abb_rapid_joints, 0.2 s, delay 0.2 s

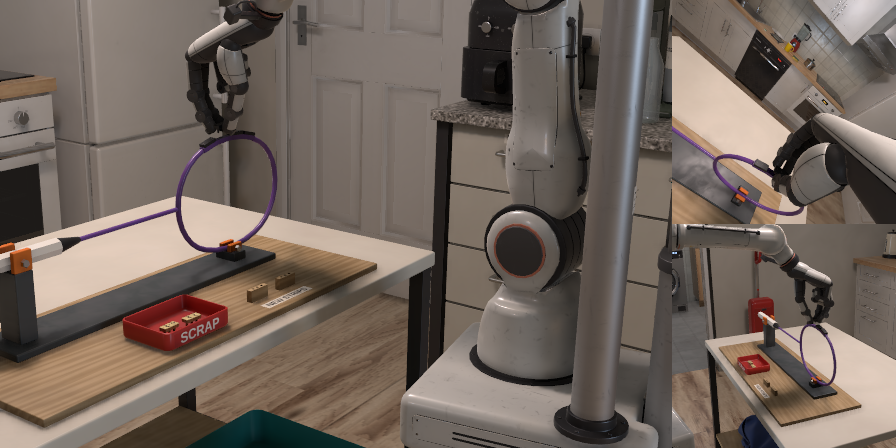R joints 9 -3 100 -20 52 -13, 627 -96 267, 2 -10 -99, 99 -16 3, 8, tips 21 52 176, 33 81 178, 9 81 178, -14 61 80, -31 59 72. Torso joints 387. Base. Camera -267 1285 585, 42 -86 -29, -90 -44 1
MoveAbsJ [9.3,-3.0,99.6,-19.6,51.8,-12.9], vmax, fine, tool0;
g_MoveTo 7.7;
Set_thumb [21.3,51.8,176.2];
Set_index [33.3,81.0,177.9];
Set_middle [8.7,80.6,177.7];
Set_ring [-14.2,60.8,79.5];
Set_little [-31.4,59.4,72.5];
Set_torso [386.8];
Set_base [0.0,0.0,0.0];

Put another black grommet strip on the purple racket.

MoveAbsJ [9.3,-2.8,100.8,-18.9,49.9,-12.1], vmax, fine, tool0;
g_MoveTo 0.0;
Set_thumb [22.6,68.0,171.1];
Set_index [32.1,72.9,175.0];
Set_middle [8.1,71.9,173.8];
Set_ring [-14.4,61.1,79.0];
Set_little [-30.8,59.4,72.5];
